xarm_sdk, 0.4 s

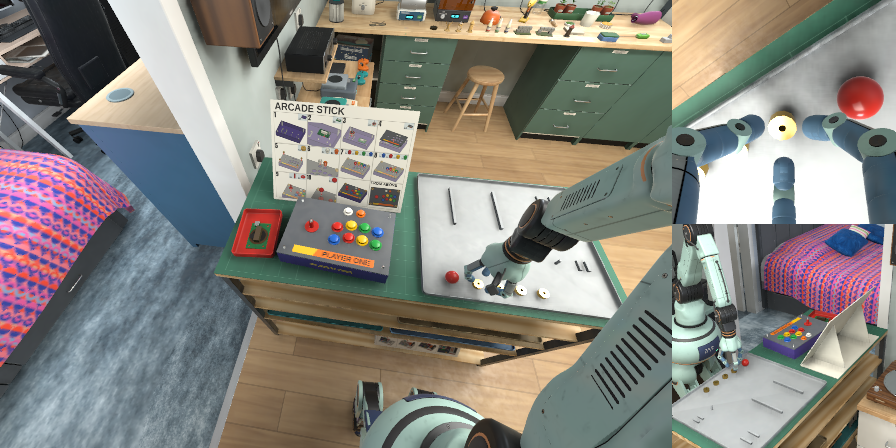R 345 -120 44, 0 0 -100, 88 47 0, 34, tips 0 -26 147, 21 12 146, -22 13 146. Base. Camera 43 219 673, 56 7 -83, 13 -99 0
arm.set_servo_cartesian([344.8, -120.3, 44.1, 180.0, -0.2, 117.8])
arm.set_gripper_position(206)
arm.move_thumb(0.0, -25.7, 146.8)
arm.move_index(21.5, 12.3, 146.3)
arm.move_middle(-21.7, 12.5, 146.1)
base.move(0.0, 0.0, 0.0)

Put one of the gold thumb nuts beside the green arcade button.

arm.set_servo_cartesian([343.8, -120.5, 22.7, 179.7, 0.4, 119.4])
arm.set_gripper_position(191)
arm.move_thumb(0.0, -21.7, 146.8)
arm.move_index(19.6, 11.5, 146.9)
arm.move_middle(-20.5, 11.6, 146.7)
